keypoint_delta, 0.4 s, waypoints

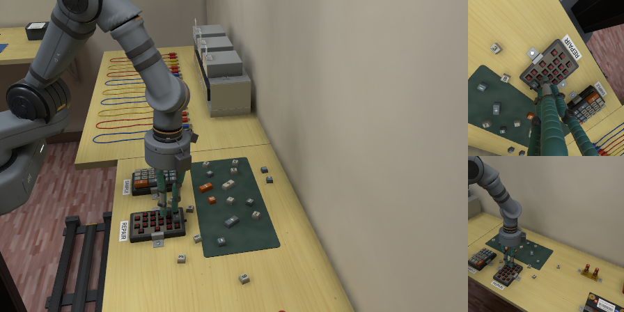R -169 638 764, -10 99 -2, -98 -10 -18, 20. Base. Camera 687, 0 54 84, 100 1 0

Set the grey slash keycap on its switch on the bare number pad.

R499509500498499499507500501 B500500500
